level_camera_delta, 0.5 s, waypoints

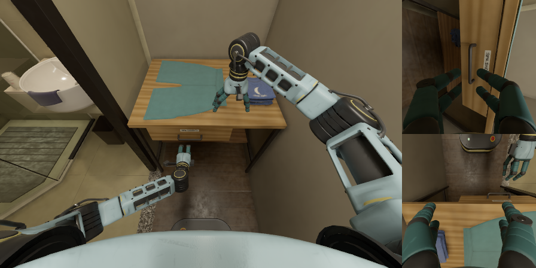R 122 417 430, 0 100 0, -100 0 0, 112, tips 19 -66 131, 19 66 131, -19 66 131, -19 -66 131. L -80 673 362, 0 50 87, 0 -87 50, 26, tips 19 21 130, 19 -21 130, -19 -21 130, -19 21 130. Base. Head 0 55. Camera 780, 0 82 57, 100 0 0

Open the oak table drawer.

R500500500500500500500 L512557606500500500506t500504501i500497501m500497501r500503501 B500500500
